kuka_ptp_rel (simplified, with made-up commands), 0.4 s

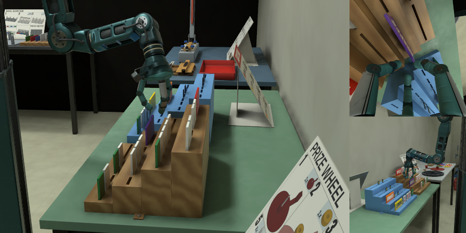R joints 25 1 105 -26 -82 -126, 378 -173 150, 4 11 -99, -19 98 10, 33, tips 0 -25 153, 21 12 152, -22 13 152. Torso joints 844. Base. Camera 143 -1437 519, 21 93 -30, 97 -22 -1

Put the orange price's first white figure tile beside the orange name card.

PTP_REL {A1 16.02, A2 4.31, A3 -5.18, A4 6.56, A5 6.41, A6 -14.07}
